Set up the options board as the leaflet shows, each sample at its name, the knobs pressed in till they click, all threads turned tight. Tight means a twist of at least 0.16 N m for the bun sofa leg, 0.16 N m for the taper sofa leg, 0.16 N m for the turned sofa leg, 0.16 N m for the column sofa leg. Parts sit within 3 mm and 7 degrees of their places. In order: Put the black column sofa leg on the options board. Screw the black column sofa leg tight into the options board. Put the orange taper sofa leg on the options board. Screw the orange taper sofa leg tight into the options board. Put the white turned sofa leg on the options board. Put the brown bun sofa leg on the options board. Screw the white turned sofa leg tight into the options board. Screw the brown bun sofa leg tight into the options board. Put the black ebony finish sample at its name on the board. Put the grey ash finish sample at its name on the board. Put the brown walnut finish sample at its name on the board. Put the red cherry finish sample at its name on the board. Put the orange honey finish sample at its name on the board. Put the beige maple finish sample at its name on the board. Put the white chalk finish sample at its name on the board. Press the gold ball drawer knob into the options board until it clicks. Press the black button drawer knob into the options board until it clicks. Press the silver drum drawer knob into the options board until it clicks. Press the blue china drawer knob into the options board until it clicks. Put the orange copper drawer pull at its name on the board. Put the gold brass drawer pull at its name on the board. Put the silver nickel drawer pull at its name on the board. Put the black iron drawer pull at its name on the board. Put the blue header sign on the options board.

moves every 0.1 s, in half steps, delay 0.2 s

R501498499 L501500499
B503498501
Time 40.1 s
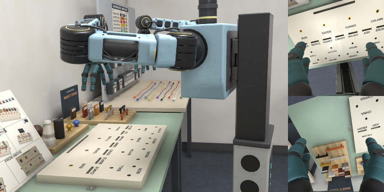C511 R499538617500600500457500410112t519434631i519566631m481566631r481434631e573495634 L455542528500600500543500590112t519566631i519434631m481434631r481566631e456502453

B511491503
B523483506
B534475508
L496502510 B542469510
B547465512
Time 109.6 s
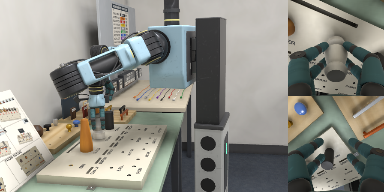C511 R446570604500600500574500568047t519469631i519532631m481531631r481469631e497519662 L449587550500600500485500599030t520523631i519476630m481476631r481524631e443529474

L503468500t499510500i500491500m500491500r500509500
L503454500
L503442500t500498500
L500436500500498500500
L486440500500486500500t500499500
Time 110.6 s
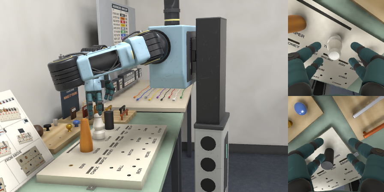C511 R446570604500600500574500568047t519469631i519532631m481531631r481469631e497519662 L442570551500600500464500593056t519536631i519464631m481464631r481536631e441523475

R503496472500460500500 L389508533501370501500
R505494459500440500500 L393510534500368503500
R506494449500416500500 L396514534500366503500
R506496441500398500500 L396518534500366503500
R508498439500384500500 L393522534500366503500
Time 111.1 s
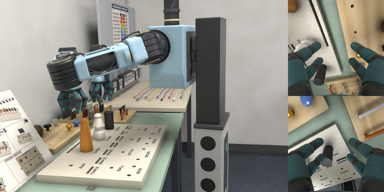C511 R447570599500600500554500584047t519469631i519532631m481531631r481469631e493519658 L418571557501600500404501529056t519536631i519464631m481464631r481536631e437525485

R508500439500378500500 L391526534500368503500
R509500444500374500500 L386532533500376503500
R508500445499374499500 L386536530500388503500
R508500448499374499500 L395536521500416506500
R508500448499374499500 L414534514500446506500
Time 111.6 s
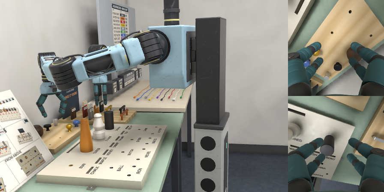C511 R448570585500600501460499592047t519469631i519532631m481531631r481469631e487517650 L391577565502600500428501431056t519536631i519464631m481464631r481536631e435526503

R508500448499372501500 L439528506
R508500448499372501500 L463522502
R506500446499372501500
R506500446500374500500 L496506499500500503500
R506498444500374500500
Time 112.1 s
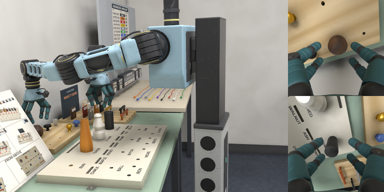C511 R449570575500600500405500530047t519469631i519532631m481531631r481469631e483516642 L378583567501600500446500416056t519536631i519464631m481464631r481536631e436524516

R505498442500374500500 L501500499
R505496436499376499500
R504494435499382499500
R502492434500402500500
R501492438499426501500
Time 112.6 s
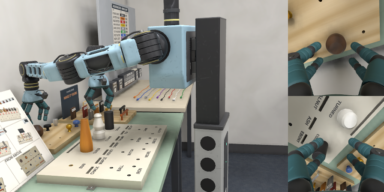C511 R449570562500600500420501440047t519469631i519532631m481531631r481469631e478514631 L378584567500600500446500416056t519536631i519464631m481464631r481536631e436524516

R499494450499458501500
R499498465
hold
R502500493
hold
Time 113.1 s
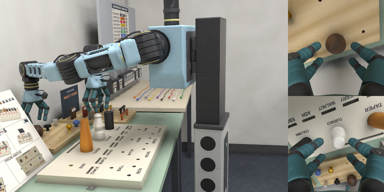C511 R449569550500600500451500413047t519469631i519532631m481531631r481469631e477513621 L378584566500600500446500416056t519536631i519464631m481464631r481536631e436524516

hold
hold
R504514501 L506514500
R504530501 L506532500
R504550501 L504550501
R501562501 L503556500
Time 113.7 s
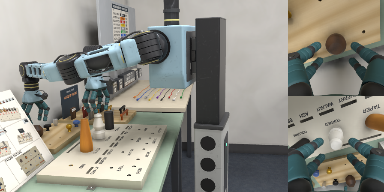C511 R449571550500600500451500413047t519469631i519532631m481531631r481469631e477514621 L378586567500600500446500416056t519536631i519464631m481464631r481536631e436525517

R503566500 L503548500499498501500
R503560500 L504536499
R503546500 L504520499
R501532501
R503518503
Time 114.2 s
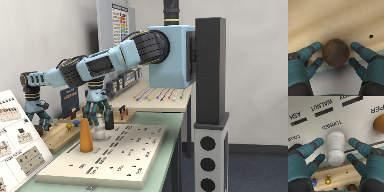C511 R449584550500600500451500413047t519469631i519532631m481531631r481469631e477520620 L378596566500600499447499415056t519536631i519464631m481464631r481536631e438528520

hold
hold
R503498500
hold
hold
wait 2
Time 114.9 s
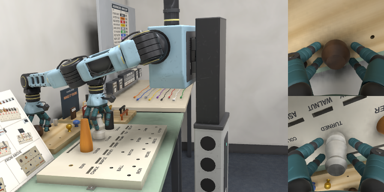C511 R449586550500600500451500413047t519469631i519532631m481531631r481469631e477521620 L378596566500600499447499415056t519536631i519464631m481464631r481536631e438528520

L506496500
hold
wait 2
Rt499505500i500495500m500496500r500504500 Lt500495500i500505500m500505500r500495500
hold
Rt500505500m500496500r500504500 Lt500495500i500505500m500505500r500495500
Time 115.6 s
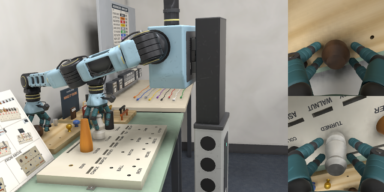C511 R449586550500600500451500413045t519469631i519531631m481531631r481469631e477521620 L378596566500600499447499415055t519535631i519464631m481465631r481535631e438529520

R501500501500498500500t500505500i500496500m500496500r500504500 Lt500495500i500505500m500505500r500495500
Rt500505500i500496500m500496500r500504500 Lt500495500i500505500m500505500r500495500
R503500500500500500500t500505500i500496500m500496500r500504500 Lt500495500m500505500r500495500
R503498500500504500500t500501500i500496500m500496500r500504500 Lt499500500i500500501m500501500r500495500
R503498500500514500500t500499500i500496501m500496501r500504501 Lt500496499i500507499m500507499r500494499
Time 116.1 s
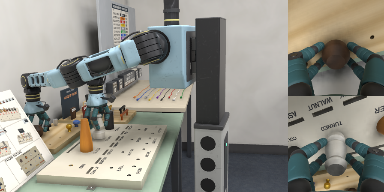C511 R449586550500600500451500413031t519477631i519525631m481525631r481475631e477521620 L378596566500600499447499415042t519528631i519470631m481471631r481529631e438529520

R501498501500552500500i500496500m500501500r500499500 Lt500491498i500515497m500515497r500487497
R501498501500594500500t500505499m500496499r500504499e504514504 Lt500486496i500521494m500522494r500480494
R503500503500624500500t500511497i500490496m500488496r500512496 L504492501
R504500501500634500500t500515495i500483493m500481493r500519493 L504484501m500519494
R504498501501638501500i500482493m500481493r500519493 L504472501
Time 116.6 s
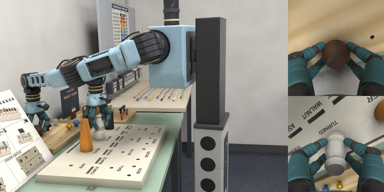C511 R449586550501600500413501451027t519478631i519522631m481523631r481478630e478522620 L378596567500600499447499415038t519526630i519472631m481473631r481527631e438528520

R503498500501640501500 L506460497m500520494
R501498501500640500500r500517494 L511448489500496500500
R503498503500640500500e506520503 L522440476501490499500
R503498503500638500500 L537436452501482499500
R504498501501638501500 L553436429500474500500
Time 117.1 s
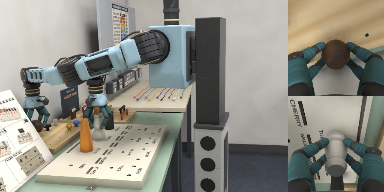C511 R449587550501600500409501542025t519479630i519521630m481522630r481478630e478525620 L379587565499600500448499414038t519526630i519472631m481473631r481527631e436526513

R504498501501638501500 L566442407499466499500
R504498501501640501500 L573448395499460499500
R504498501500640500500e507522499 L575460388500456497500
R504498501500640500500 L575468385500454497500
R504498501500638500500 L575478385500452497500
